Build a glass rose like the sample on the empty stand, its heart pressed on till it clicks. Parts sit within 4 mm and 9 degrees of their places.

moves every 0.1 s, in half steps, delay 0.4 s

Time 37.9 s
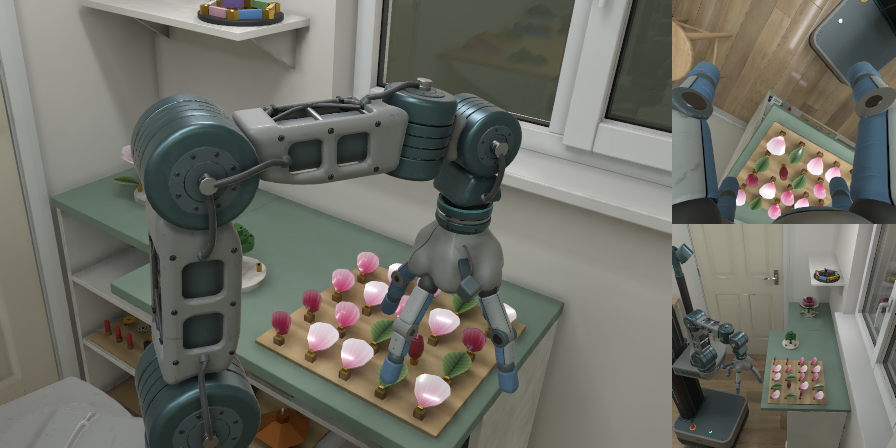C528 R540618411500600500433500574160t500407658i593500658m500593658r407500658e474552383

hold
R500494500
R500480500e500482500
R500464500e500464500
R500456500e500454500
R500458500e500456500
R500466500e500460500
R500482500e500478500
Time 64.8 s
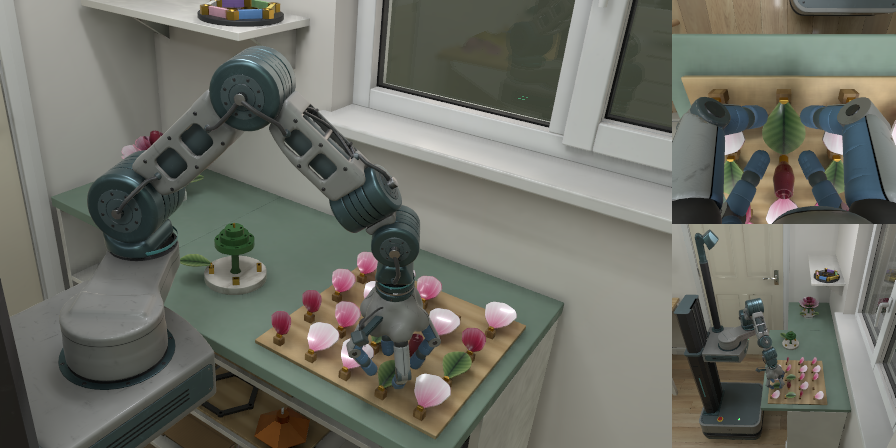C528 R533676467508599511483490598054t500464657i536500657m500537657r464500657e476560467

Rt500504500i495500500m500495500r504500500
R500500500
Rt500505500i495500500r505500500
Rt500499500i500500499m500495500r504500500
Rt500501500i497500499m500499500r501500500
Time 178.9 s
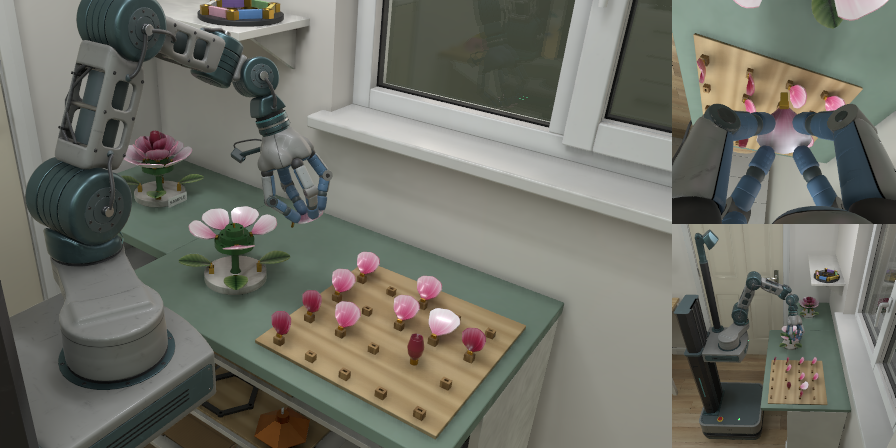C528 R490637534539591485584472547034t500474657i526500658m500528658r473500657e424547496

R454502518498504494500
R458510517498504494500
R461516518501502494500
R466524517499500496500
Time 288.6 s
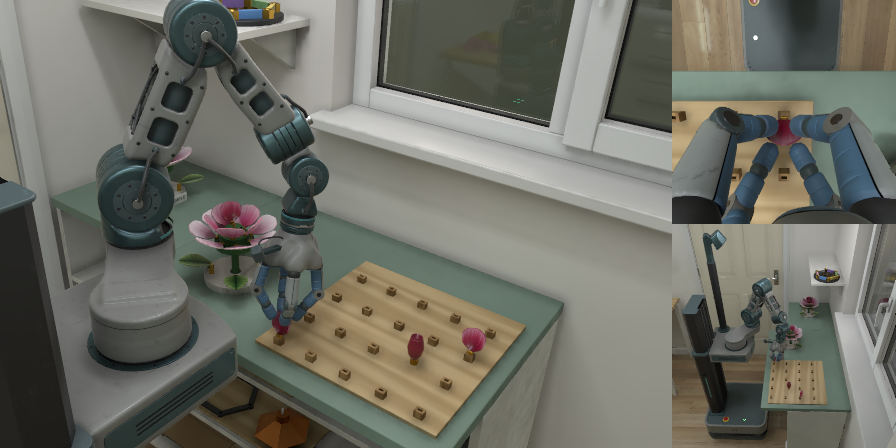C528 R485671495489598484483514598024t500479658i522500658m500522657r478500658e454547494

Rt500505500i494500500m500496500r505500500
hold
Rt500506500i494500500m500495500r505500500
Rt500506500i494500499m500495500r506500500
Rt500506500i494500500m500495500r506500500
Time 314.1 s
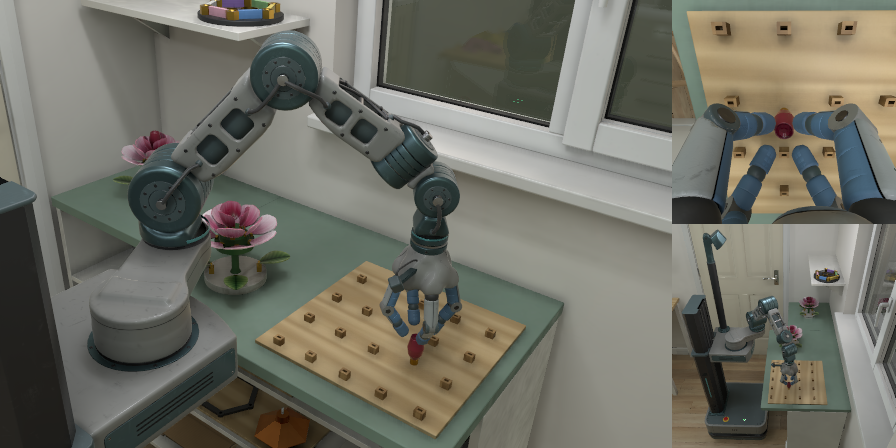C528 R544668483500600500484500599032t500475657i526500657m500526657r474500657e487559484

hold
hold
R500500500t500504500i495500500m500496500r505500500
hold
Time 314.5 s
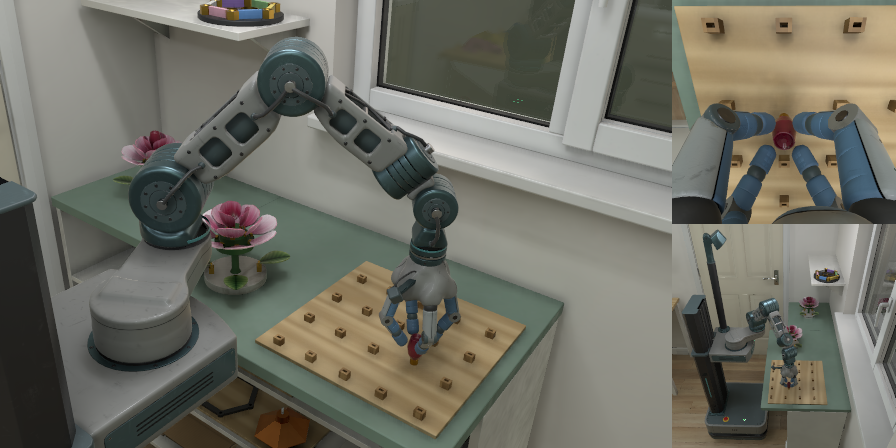C528 R544672483500600500484500599032t500475657i526500657m500526657r474500657e489561484

Rt500504500i495500500m500496500r505500500
Rt500504500i495500500m500496500r505500500
Rt500504500i495500500m500496500r505500500
Rt500502500i499500500m500496500r501500500
Rt500502499i496500498m500497499r504500498
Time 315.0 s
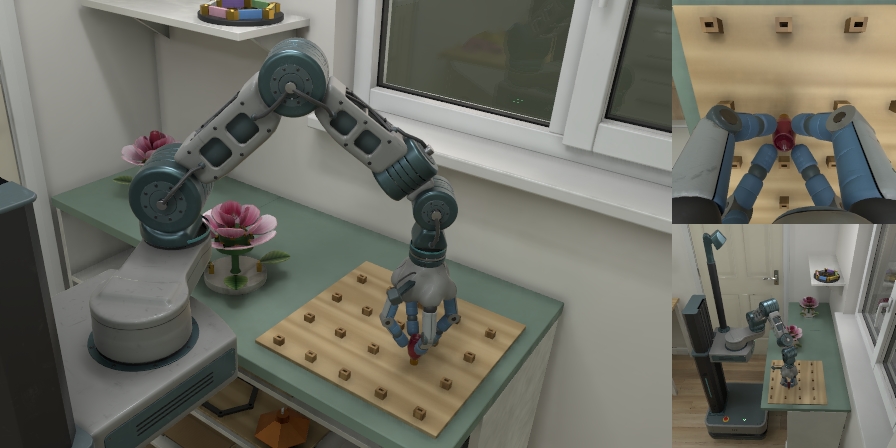C528 R544673483500600500484500599026t500478657i522500658m500523657r478500657e489561484

Rt500506497i490500495m500492496r510500495
Rt500509495i484500492m500487493r516500492
Rt500510495i484500492m500486492r516500492
Rt500509496m500486493
R500498500
R500496500
R500492500
R500490500
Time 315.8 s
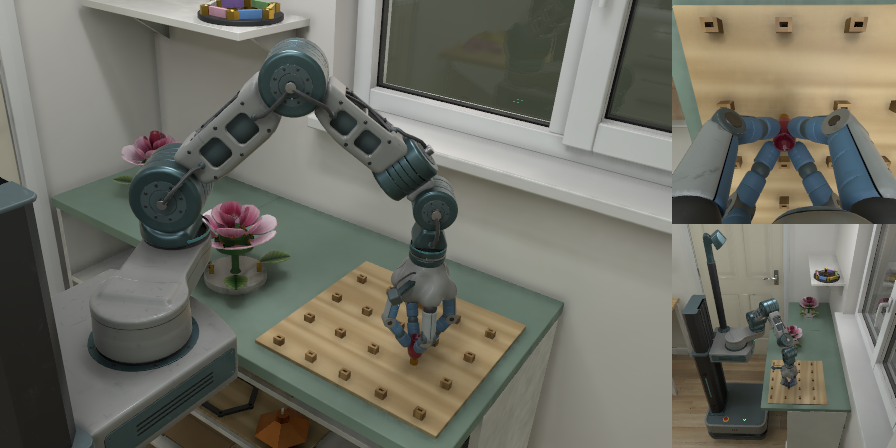C528 R544673483500600500484500599019t500481657i519500657m500519657r481500657e489561484

R500484500
R500480500
R500482500
R500486500
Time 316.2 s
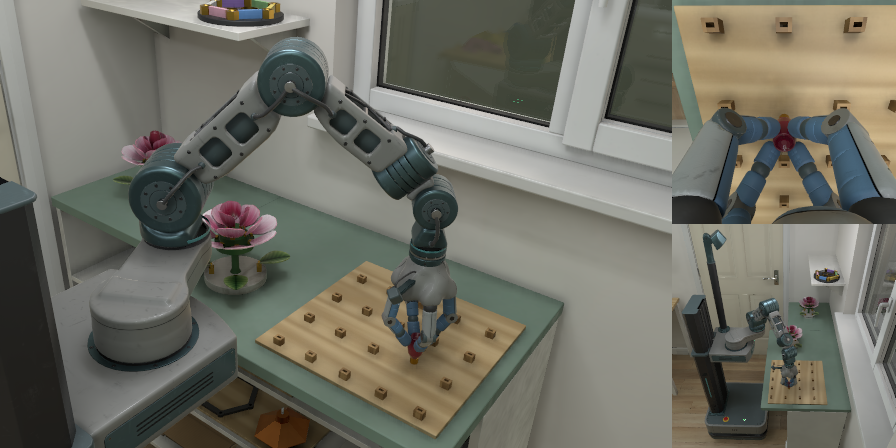C528 R544671483500600500484500599019t500481657i519500657m500519657r481500657e488560484

R500492500
hold
hold
R500486500
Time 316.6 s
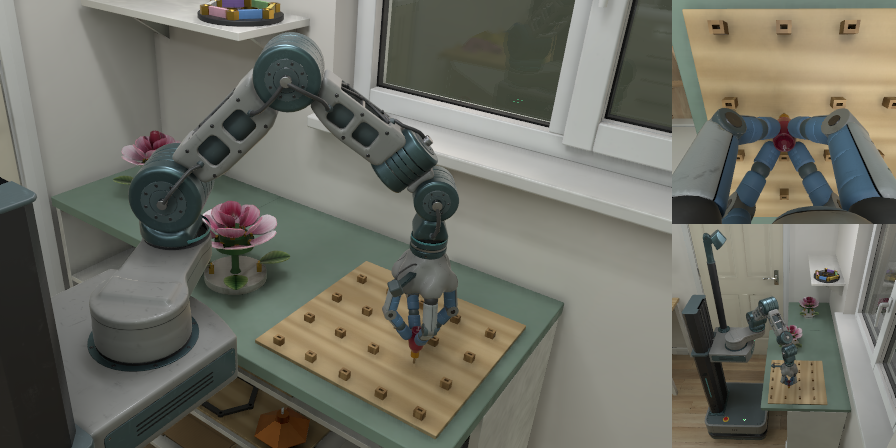C528 R544668483500600500484500599019t500481657i519500657m500519657r481500657e487558484

R500470500
R497446502
R489426508501504502500
R469422522501512502500
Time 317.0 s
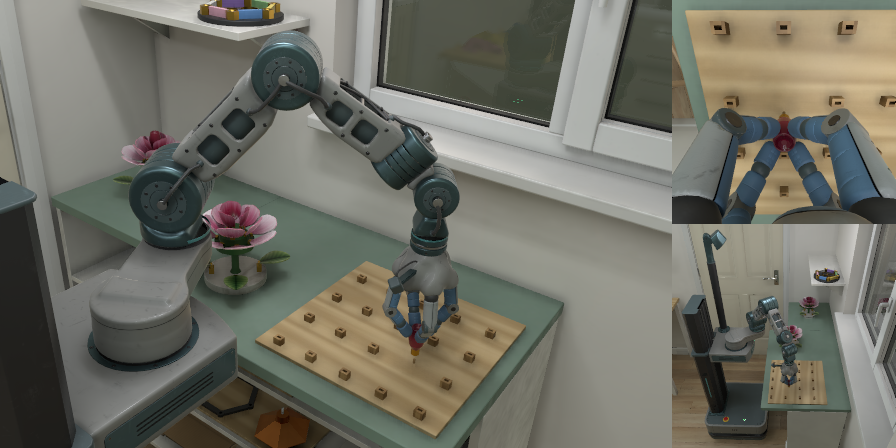C528 R544667483500600500484500599019t500481657i519500657m500519657r481500657e486558484

R446432538500518500500
R423446558500528500500
R408456568500538500500
R400462574498548501500
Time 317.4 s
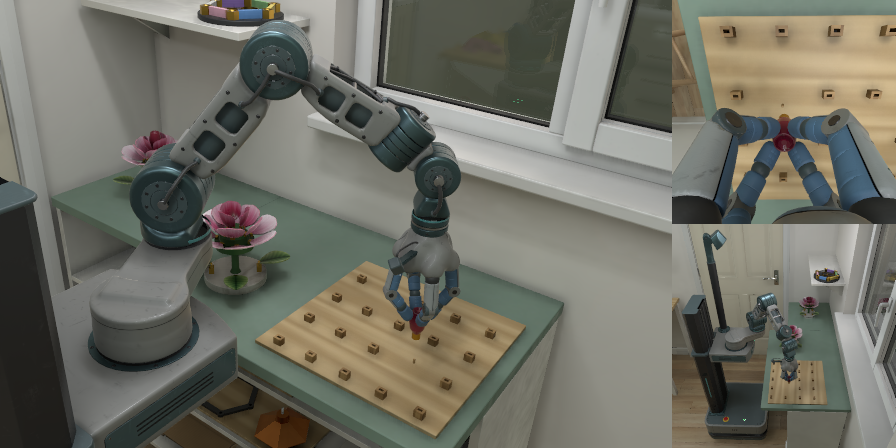C528 R543654484500600500486500599019t500481657i519500657m500519657r481500657e478552485

R399462575500556503500
R399462575501562502500
R399462575501564502500
R399464575500564503500
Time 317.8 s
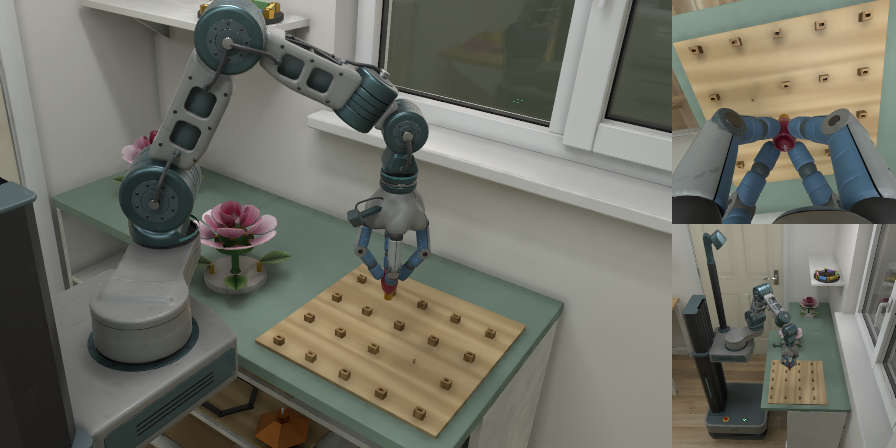C528 R526643496501600500510500600019t500481657i519500657m500519657r481500657e458545489

R397466576500564503500
R397468576500564503500
R397472576501564502500
R397478579501560502500
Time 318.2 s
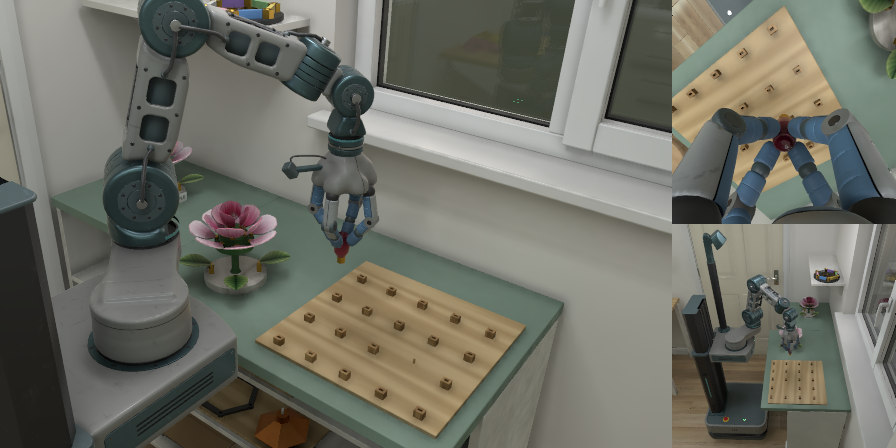C528 R504635513501600500553500585019t500481657i519500657m500519657r481500657e439542490

R395486577501554502500
R397490576501546502500
R404496571501538502500e472506513
R421512559501526502500
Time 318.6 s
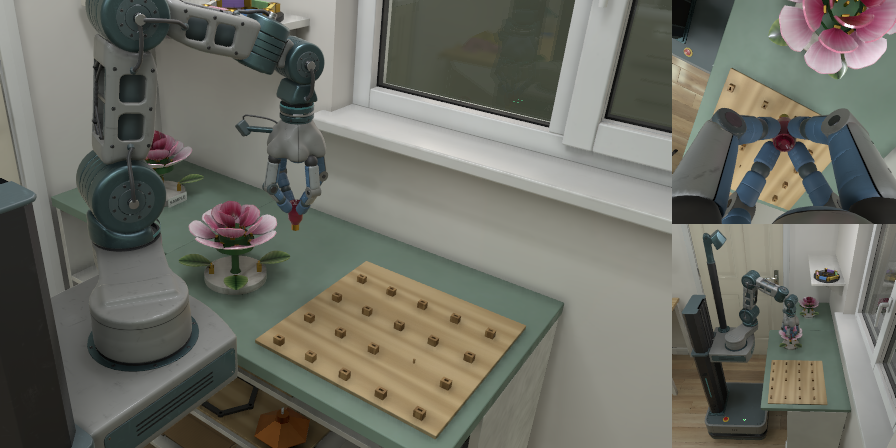C528 R482629529500600499586500552019t500481657i519500657m500519657r481500657e427541488

R441528545501518502500
R470544527
R488550511
R496542501500500500500
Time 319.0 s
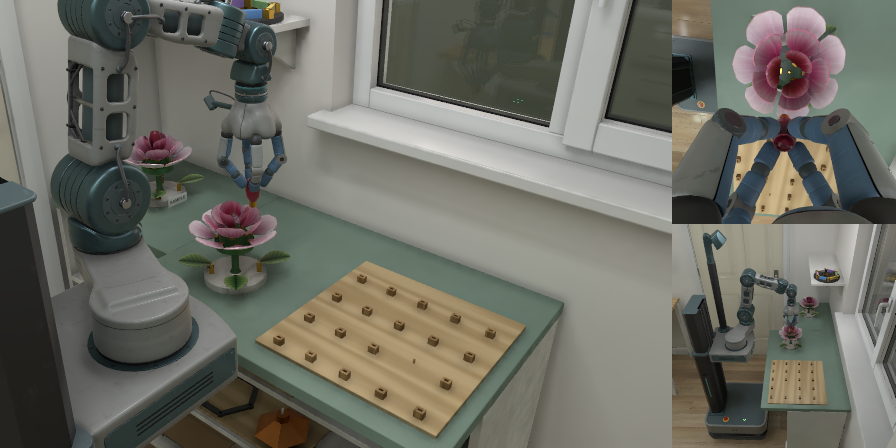C528 R461627544500600499597501522019t500481657i519500657m500519657r481500657e421542490

R500528500
R500514500
hold
R502500499
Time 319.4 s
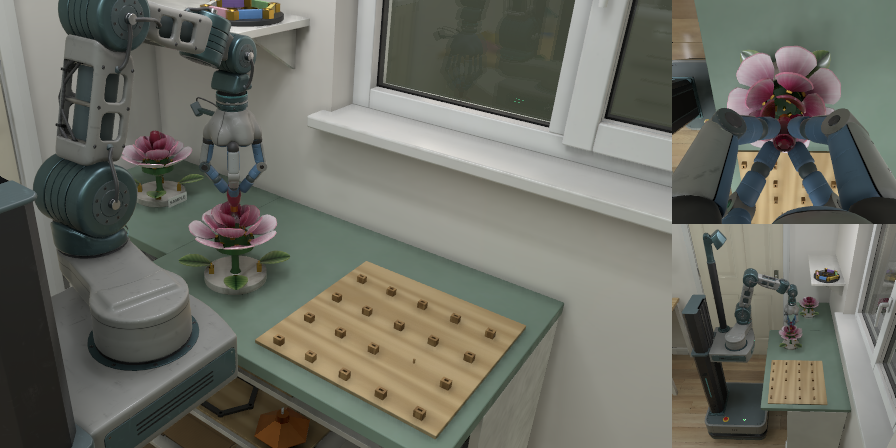C528 R455636549499600499599501516019t500481657i519500657m500519657r481500657e421544493

hold
hold
R500498500
R500500500
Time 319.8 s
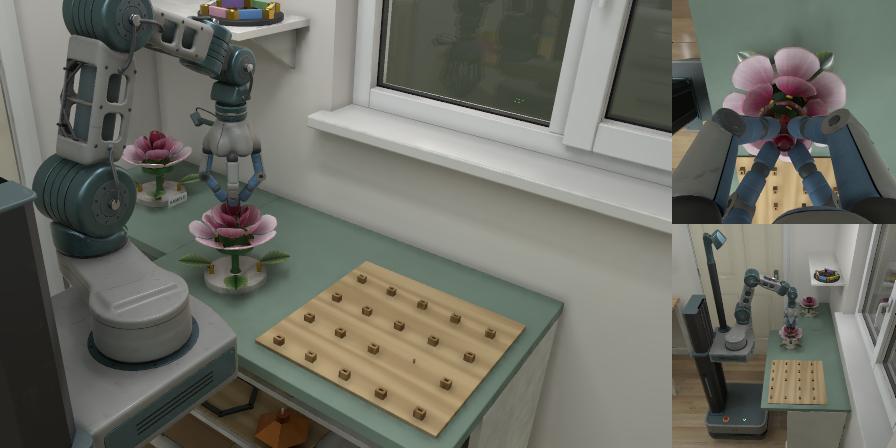C528 R455639549499600499599501516019t500481657i519500657m500519657r481500657e422544494

R500506500
R500510500
R498510501
R500508500
R500506500
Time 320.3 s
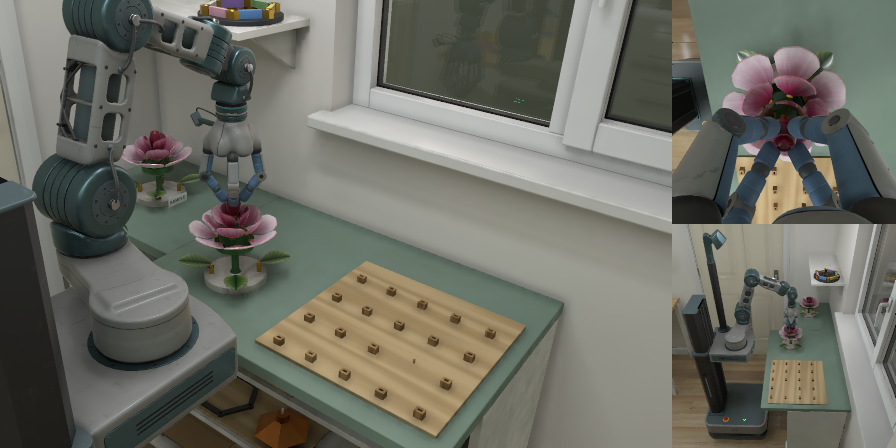C528 R455640549499600499599501516019t500481657i519500657m500519657r481500657e422544494

R500506500
R500504500
hold
hold
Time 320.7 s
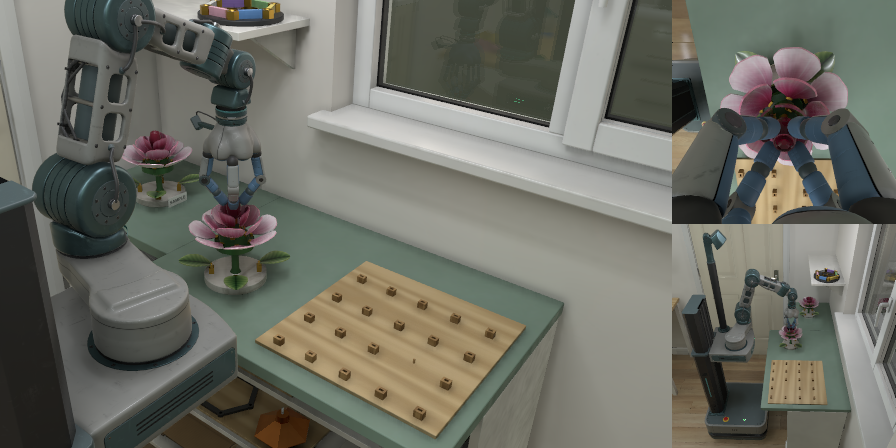C528 R455642549499600499599501516019t500481657i519500657m500519657r481500657e422544495

R500504500
R500508500
R500508500
R502508499
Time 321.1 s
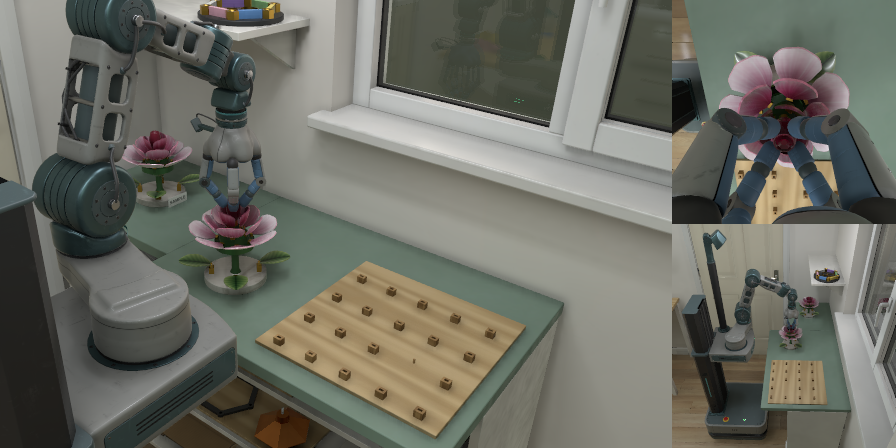C528 R455642549499600499599501516019t500481657i519500657m500519657r481500657e422544495

R502510499
R500512500
R500516500
R500518500
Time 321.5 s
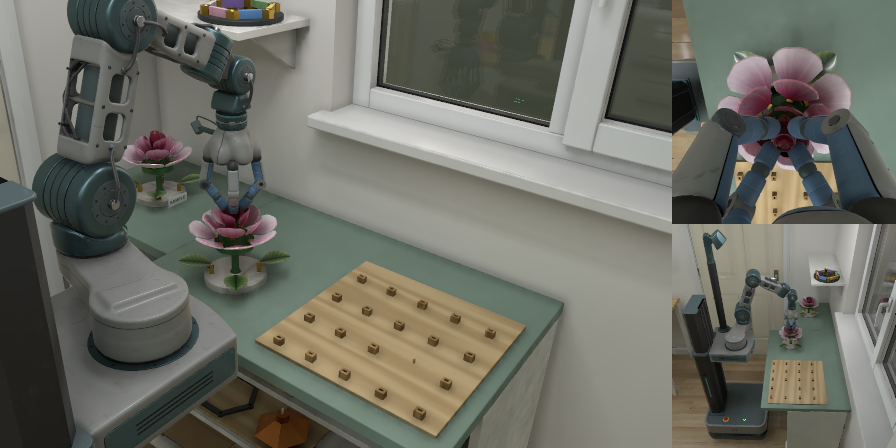C528 R455644549499600499599501516019t500481657i519500657m500519657r481500657e423545496

R500518500
R500520500
hold
hold
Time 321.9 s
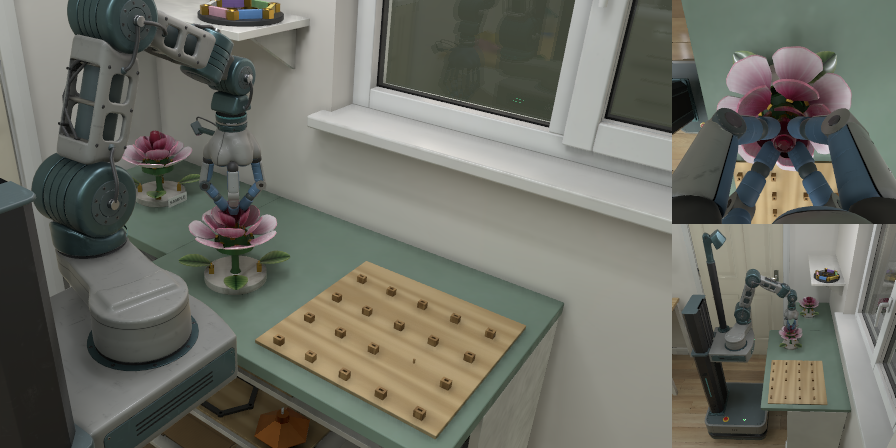C528 R455644549500600499599501516019t500481657i519500657m500519657r481500657e423545496

R500514500
R500508500
R500502500
R500496500
R501494502
R501494502
hold
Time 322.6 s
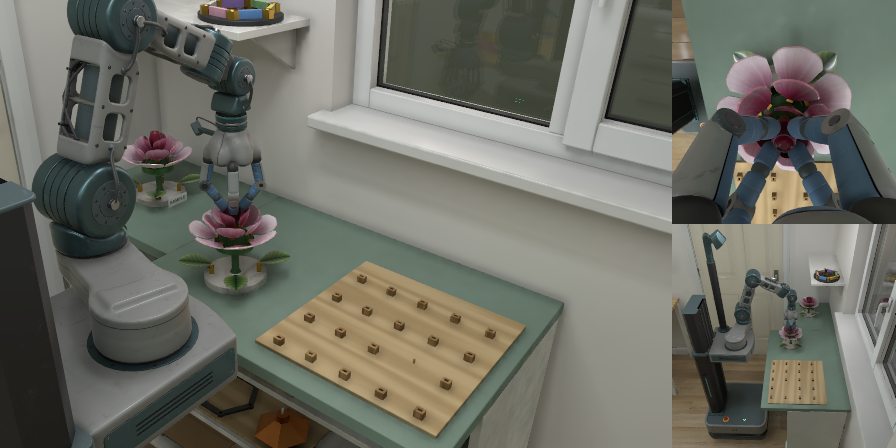C528 R455644549499600499599501516019t500481657i519500657m500519657r481500657e423545496

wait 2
Rt500505498i492500497m500493497r508500497
Rt500499500i499500500m500499500r499500500
Rt500498500i502500500m500502500r498500500
Rt500497500i503500500m500503500r497500500
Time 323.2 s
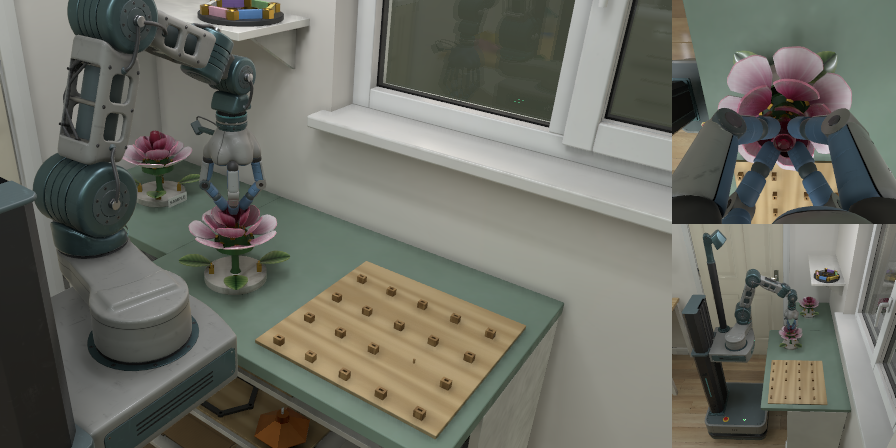C528 R455644549499600499599501516020t500481657i519500657m500519657r480500657e423545496

Rr498500499
Ri502500500m500501500
Rt500499500i502500500m500501500
Rt500499500m500501500r499500500
R500494500t500499500
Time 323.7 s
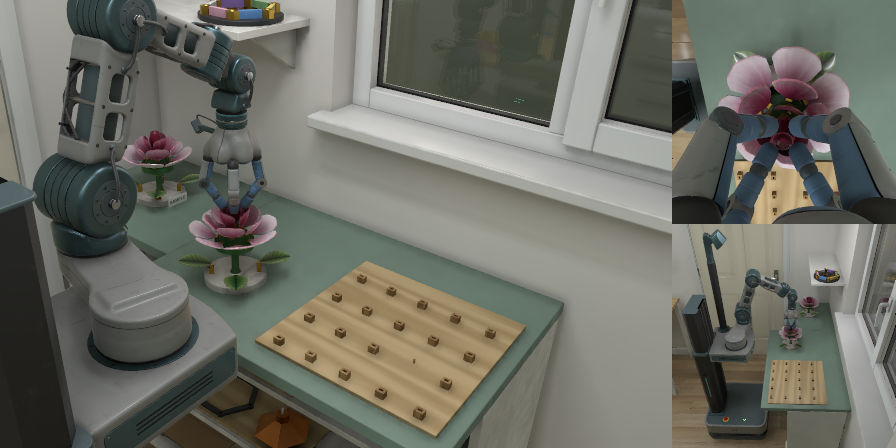C528 R455643550499600499599501516026t500478657i522500658m500522657r477500657e423544495

R499486498i501500500m500501500
R500472500
R500458500
R496448501
R488448501
R471450508t500488500i512500500m500512500r488500500
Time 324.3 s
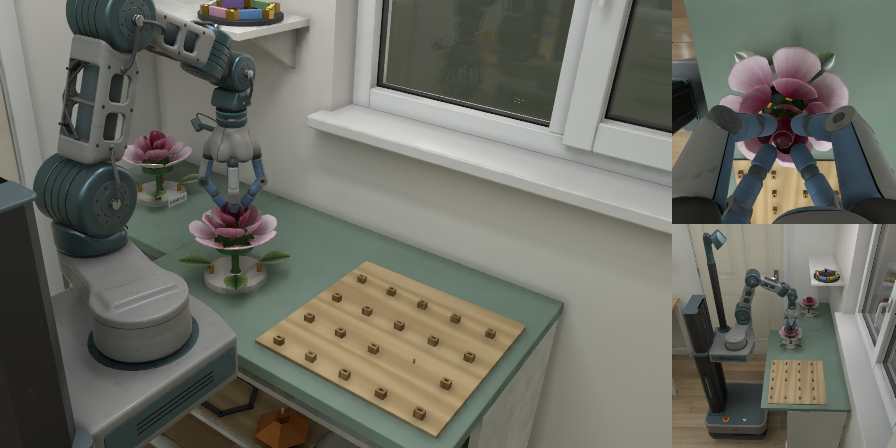C528 R455641549499600499599501516028t500476657i524500658m500523657r476500657e422544494

R452452515t500484500i516500500m500516500r484500500
R428454520
R411458524r493500500
R407464525
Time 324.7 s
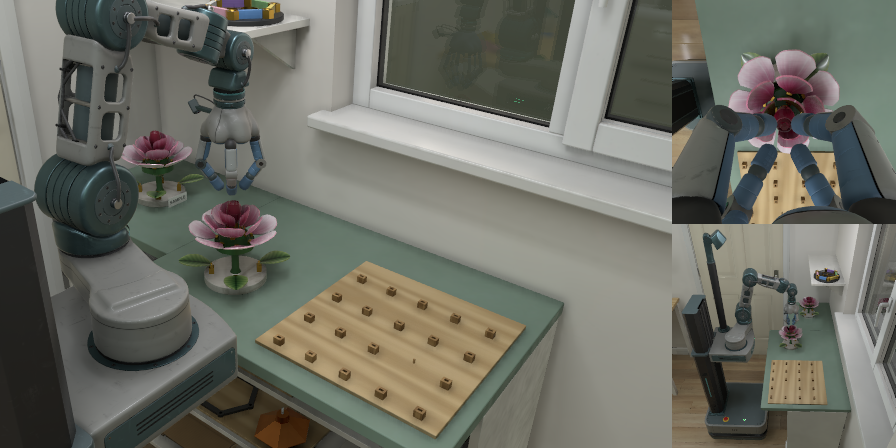C528 R453630550499600499599501516029t500476657i524500658m500524657r476500657e419542490

R417472522
R438480517
R461488511
R479492505501500502500
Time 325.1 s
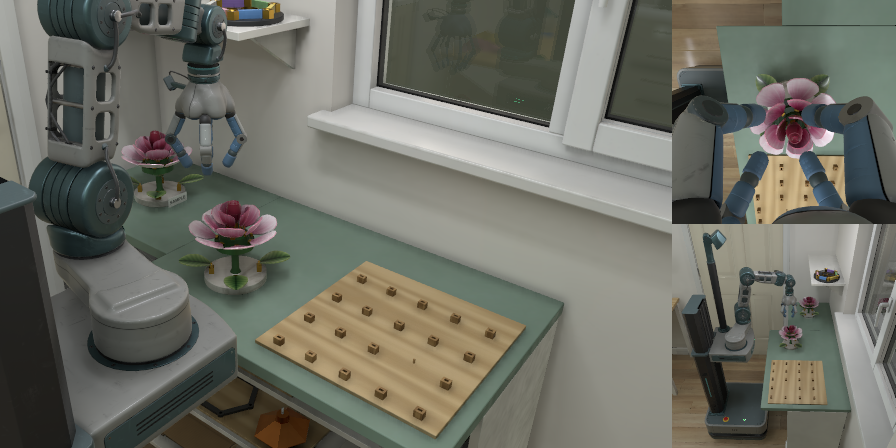C528 R440622554500600499599500516059t500461657i539500658m500539657r461500657e415542488

hold
hold
hold
hold
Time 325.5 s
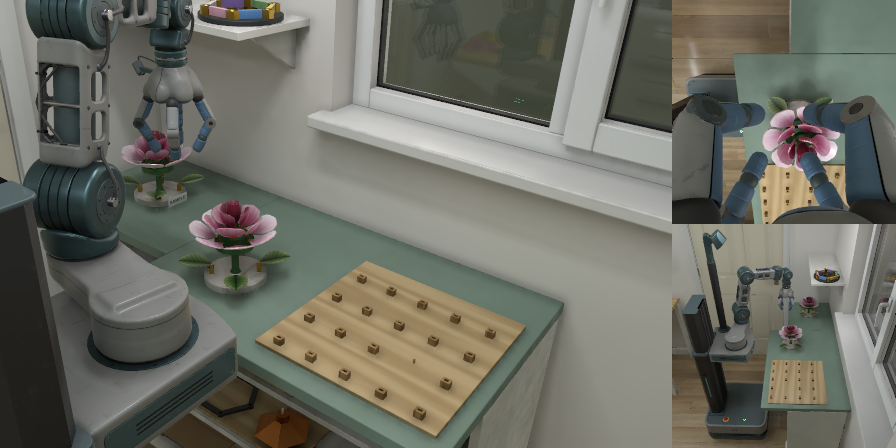C528 R425617558500600499599501516060t500460657i540500658m500539657r461500657e411542488

hold
hold
hold
hold
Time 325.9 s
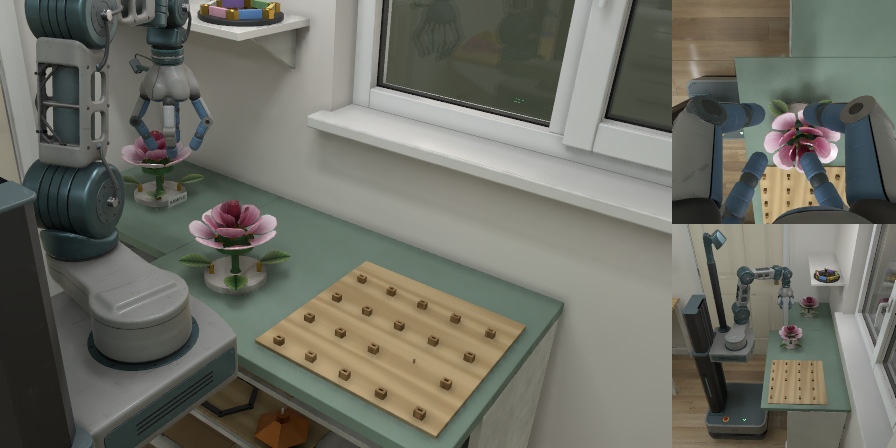C528 R425616558499600499599501516060t500460657i540500658m500539657r461500657e411542488

hold
hold
hold
hold
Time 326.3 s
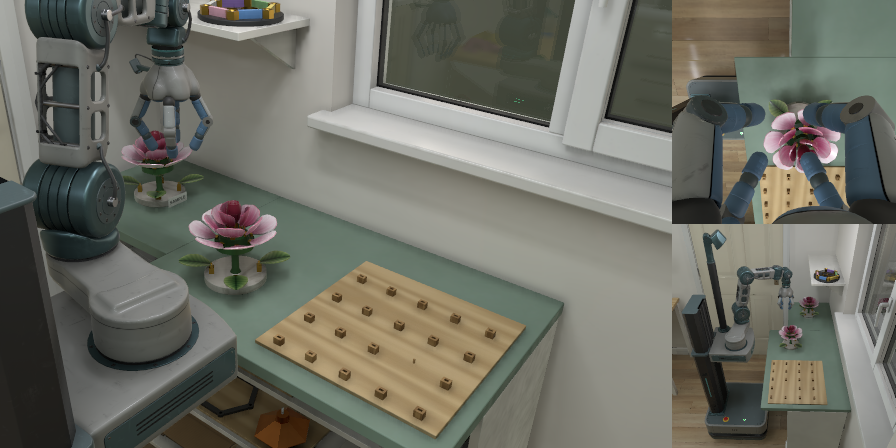C528 R425616558499600499599501516060t500460657i540500658m500539657r461500657e411542488

hold
hold
hold
hold
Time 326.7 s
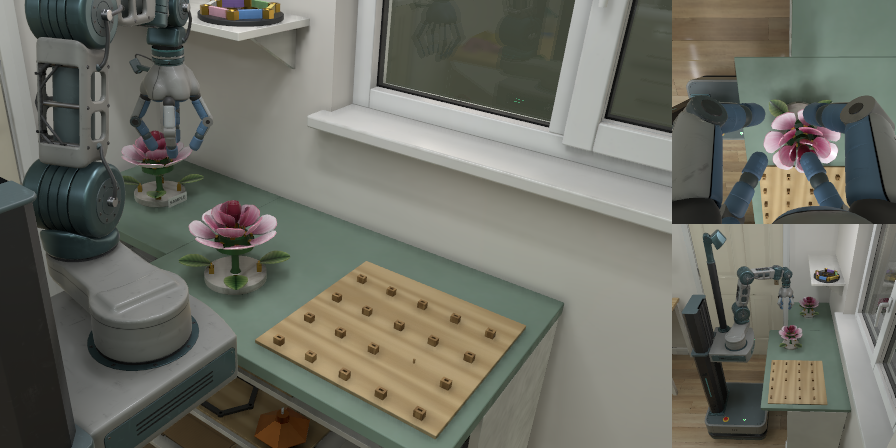C528 R425616558499600499599501516060t500460657i540500658m500539657r461500657e411542488

done
